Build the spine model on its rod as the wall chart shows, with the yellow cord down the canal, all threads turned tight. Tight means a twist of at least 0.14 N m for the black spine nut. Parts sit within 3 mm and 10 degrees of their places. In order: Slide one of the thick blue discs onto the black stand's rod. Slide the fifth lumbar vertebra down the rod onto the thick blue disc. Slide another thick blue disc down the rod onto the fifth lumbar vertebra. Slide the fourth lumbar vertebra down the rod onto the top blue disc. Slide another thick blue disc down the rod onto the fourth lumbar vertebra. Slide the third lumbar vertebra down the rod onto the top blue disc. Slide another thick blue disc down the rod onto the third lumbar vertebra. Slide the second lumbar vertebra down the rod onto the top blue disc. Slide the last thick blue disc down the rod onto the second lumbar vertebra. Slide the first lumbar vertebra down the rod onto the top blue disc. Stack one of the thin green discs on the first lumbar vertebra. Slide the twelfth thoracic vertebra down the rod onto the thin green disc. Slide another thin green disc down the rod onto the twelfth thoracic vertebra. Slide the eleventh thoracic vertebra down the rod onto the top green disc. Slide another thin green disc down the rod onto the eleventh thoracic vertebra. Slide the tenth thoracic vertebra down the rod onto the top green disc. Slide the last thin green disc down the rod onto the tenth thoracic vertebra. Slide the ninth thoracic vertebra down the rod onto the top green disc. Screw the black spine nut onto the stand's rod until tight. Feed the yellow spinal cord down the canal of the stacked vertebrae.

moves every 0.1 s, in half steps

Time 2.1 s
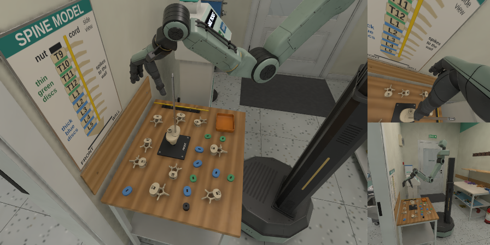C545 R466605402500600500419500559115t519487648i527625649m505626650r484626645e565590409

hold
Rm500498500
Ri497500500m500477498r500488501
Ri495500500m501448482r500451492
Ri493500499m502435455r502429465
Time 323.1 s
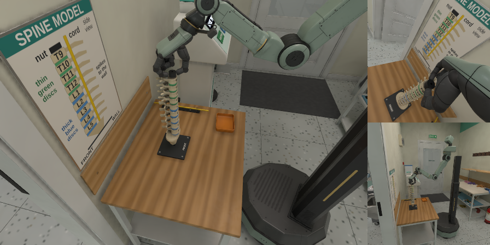C545 R488602412500600501406500467015t521533628i523579630m508554576r487551567e592583418

R499500501497422500500t501501500
R499500501497422500500m500499505r500498505
R499500499497420500500m500498508r500498506
R499498499499422499500m500499508r500499506
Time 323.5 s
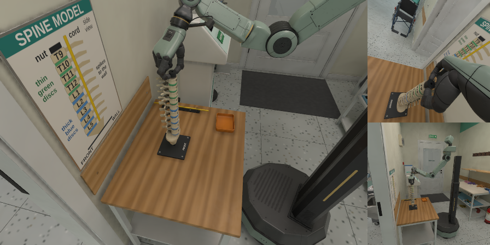C545 R487602412500600500442500419013t522533628i523579630m508552582r487549572e582574425

R499498499499424499500m500500505r500499505
R499498499499430499500t500500501i500499500m500501506r500499507
R500498500499460499500i500495500r500499506
hold
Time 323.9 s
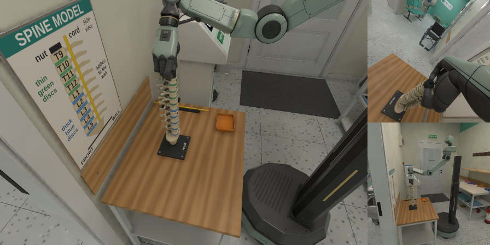C545 R487602412500600499478500402013t522533629i523577630m508553589r487548579e571562428

R503500500500504500500t500501500i499500500
R503498500500512500500t500505498i500498498m500500499r500500499
R501500501500534500500t500510496i501494496m500499496r500500496
R500500503500560500500t501512496i502490496
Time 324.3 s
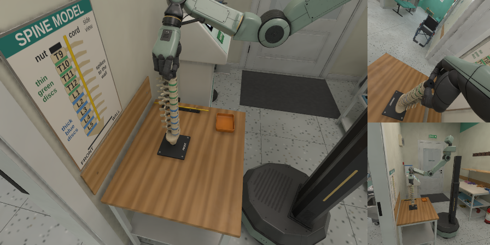C545 R487602412501600500459500409010t522536628i524576629m508552587r487549577e574566427

R501500501500572500500t501510496m500500496r500500496
R501500501500576500500m500500496r500500497
R503500500500580500500t501510496m500500496r500500497
R503500500501580501500m500500496r500501497
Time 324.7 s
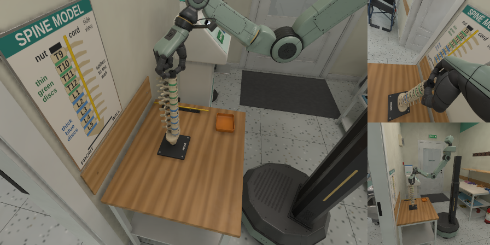C545 R487602413500600499415499448009t522536628i524576630m508552582r487549573e587578423

R503500500501576501500m500500496r500501497
R501500499501574499500
R501502499501574499500m500500497r500501497
R501502499503574500500
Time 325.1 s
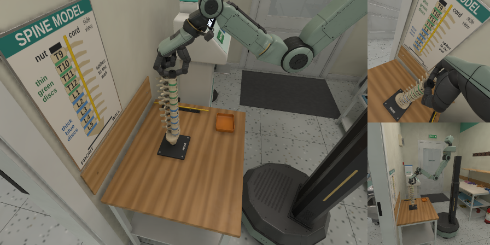C545 R488602413499600499400499504009t522536628i524576630m508552578r487550570e594584416

R501500499501574499500m500501498r500501498
R500500497501576499500r500501498
R500502497501576499500
R500500497501576499500
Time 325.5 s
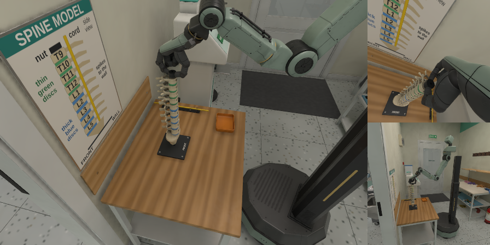C545 R488602413498600499419499558009t522536629i524576630m508553577r487551567e594584408

R500500497503576497500
R500502497503578497500
R500500497500582497500
R499500499500572497500
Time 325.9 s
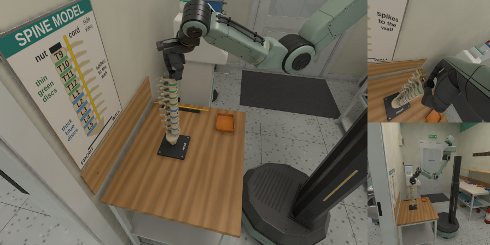C545 R489602412498600500466500594009t522536628i524576630m508553577r487551567e585576401

R499500499500538497500
R499500499500510497500
hold
hold
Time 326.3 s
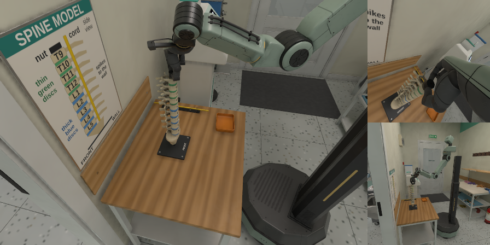C545 R489602412499600500476499597009t522536628i524576630m508553577r487551567e581572399

R499500499500502497500t502507497i501494497
R499500499500498500500t500502499i500498499
R499500501500468500500t500499500i500501500
R499500501499436499500
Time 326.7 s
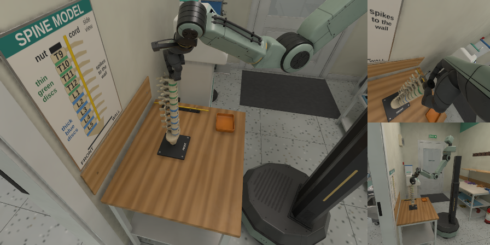C545 R488602412499600500461499592011t522535629i524577630m508553577r487551567e582574400

R500500503499422499500t500499500i500501500
R501500504500420500500t500499500i500501500
R500500503500420500500t499498500
R497502503499422501500
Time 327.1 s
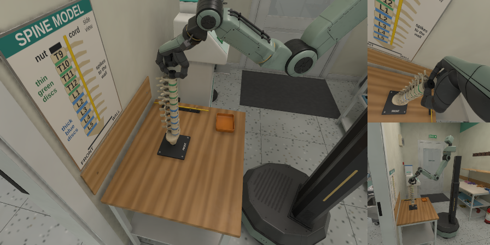C545 R488602412500600500415500552014t522533629i524579631m508553577r487551567e592582407

R497502503499424501500
R500500503499422501500
R500500503497422500500m500500501r500499501
R499502501497424500500t500501500
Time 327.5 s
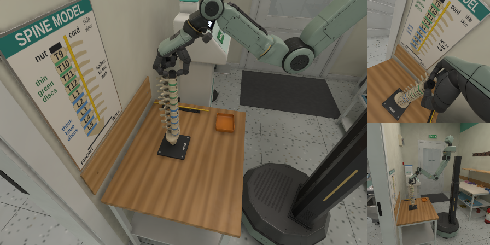C545 R488602413500600500400500496014t521533629i524579630m508553577r487551568e595584414

R497500500497424500500
R497500500499424499500
R499500501499422499500
R499500501497420500500
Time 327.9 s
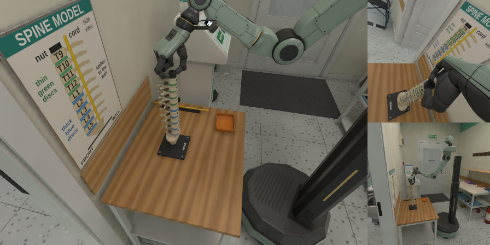C545 R487602412500600500420500440014t521533629i524579630m508553577r487550568e588579422

R499500499497420500500
R499500499499422499500
R499500499499426499500t501501499
R499498499499432499500t501502500i500498500m499499512r500498512
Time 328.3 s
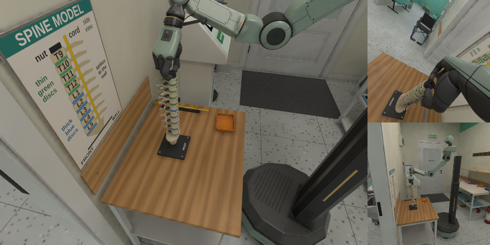C545 R487602412500600500466500406013t522534629i524579630m508553578r487550568e576568427

R500498500499460499500t501505500i500495500
Rt501501499i500498499r500499509
R503500500500502500500t501505498i501496498m500501500r500501500
R503500500500510500500t501508496i501493496m501500496r500500496
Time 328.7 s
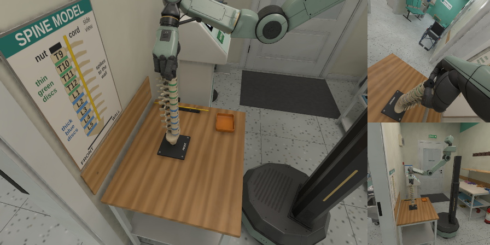C545 R487602412500600500476500403010t522535628i524577630m508552588r487549578e572563428

R503500500500536500500t501510496i502491495
R501498501500560500500t501510496i502490496m500500496r500500497
R503498500500572500500m500500496r500500497
R503498500500578500500m500500496r500500497
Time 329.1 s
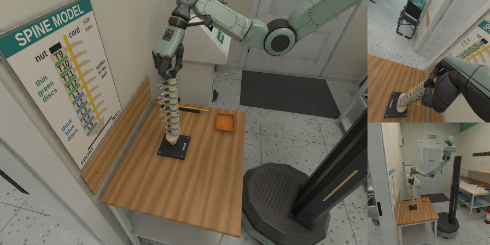C545 R487602412500600499435500424009t522537628i524576630m508552582r487548574e581573426

R503500500500580500500m500500496r500501497
R501500499500580500500m500500496r500501497
R501500499501578501500
R501500499501576501500m500501497r500501497
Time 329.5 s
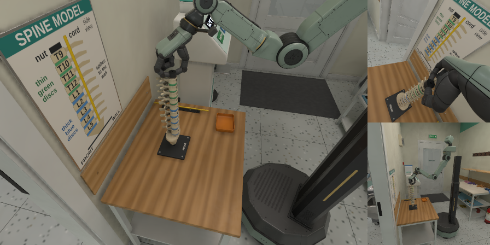C545 R488602413500600499403499475009t522536628i524576630m508552578r487549571e592582419

R501500499500574500500
R501500499501574499500
R500500497503576500500m500501499r500501498
R500498497503576500500
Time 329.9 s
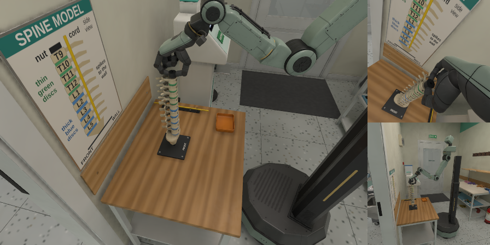C545 R488602413499600499405499532010t522536628i524576630m508554576r487551568e595585412

R500498497501576499500
R500500497501576499500
R500500497501578499500
R500500497501580499500
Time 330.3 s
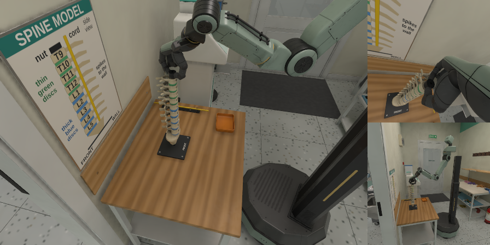C545 R489602412499600499440500580010t522536628i524576630m508554576r487551567e590581404

R499500496501580499500
R497498497501570499500
R499498499501540499500
hold
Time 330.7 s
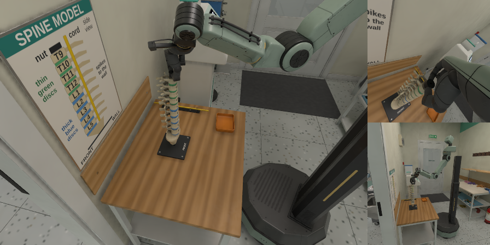C545 R489602412498600501476499597010t521536628i524576630m508554576r487551567e581573399

R497498500500502497500
hold
hold
R497498500500502500500t502507498i500494497
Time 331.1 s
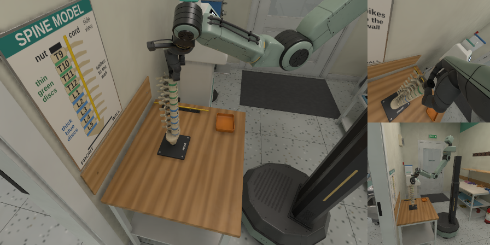C545 R489602412499600501477499597010t521536628i524576630m508554576r487551567e580572399

R497498500500498500500t500502499i500498499
R497498500499468499500t500499500i500501500
R499500501499436499500
R500500503500422500500t500498500i500501500
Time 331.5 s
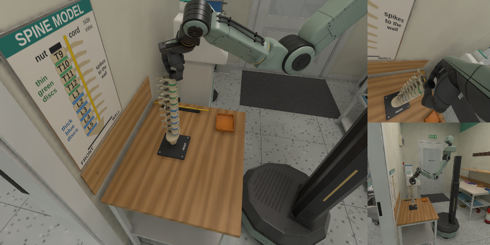C545 R488602412500600500447500585012t521535628i524578631m508554576r487551567e585577401

R500500503500420500500
R499500501500420500500t499498500i500501500
R497500503499422501500t500499499
R497500503499422501500
